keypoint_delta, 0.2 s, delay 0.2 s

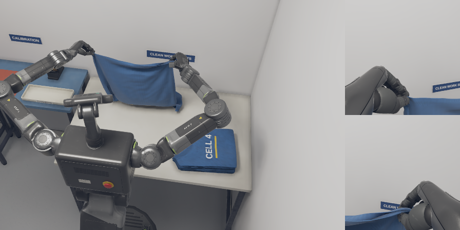R 34 1187 1387, -54 68 50, 23 -45 86, 0, tips 12 43 122, 17 53 125, 4 54 126, -12 47 122, -27 49 110. L -391 1186 1447, 66 68 34, -1 45 -89, 0, tips 15 -42 125, 20 -53 126, 6 -49 126, -12 -47 122, -28 -49 109. Base. Camera 2444, 3 76 65, 100 -4 0

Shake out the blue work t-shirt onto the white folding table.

R497519486499509481497511483t507524488i503482492m501490495r500501500l500501500 L498519485496508481499510482t503467483i499520491m499510494r500500500 B500500500
